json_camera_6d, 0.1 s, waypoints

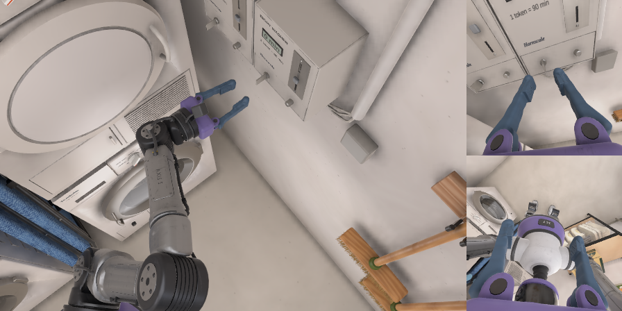R -74 411 717, 3 33 95, -12 94 -32, 100. L 6 -135 1007, 81 -51 29, 58 77 -25, 34. Camera 942, -3 -33 -94
{"right": {"position": [-0.074, 0.411, 0.717], "rotation": [0.992, 0.108, -0.069, -0.125, 0.939, -0.319], "gripper": 0.100}, "left": {"position": [0.006, -0.135, 1.007], "rotation": [0.095, -0.368, -0.925, 0.582, 0.775, -0.248], "gripper": 0.034}}

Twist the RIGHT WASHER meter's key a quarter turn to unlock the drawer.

{"right": {"position": [-0.074, 0.411, 0.717], "rotation": [0.992, 0.109, -0.068, -0.125, 0.939, -0.319], "gripper": 0.100}, "left": {"position": [0.020, -0.142, 1.018], "rotation": [-0.003, -0.342, -0.940, 0.613, 0.742, -0.272], "gripper": 0.034}}
